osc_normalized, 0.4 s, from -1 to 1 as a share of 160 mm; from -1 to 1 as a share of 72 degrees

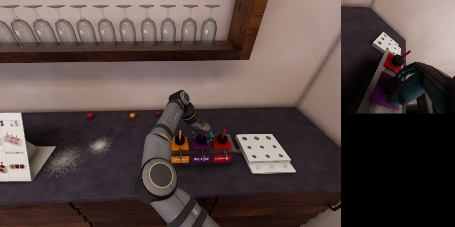R 495 1 139, 0 0 -100, -35 -94 0, 49, tips 13 9 104, 18 70 105, 4 70 106. Base. Camera 26 156 661, 78 -3 -63, -4 -100 0

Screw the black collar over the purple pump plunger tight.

[-0.003, 0.010, 0.000, -0.002, 0.003, 0.641, -0.22, 0.000, 0.000, 0.000, 0.000, 0.000, 0.000, 0.000, 0.000, 0.000, 0.000, 0.000, 0.000]
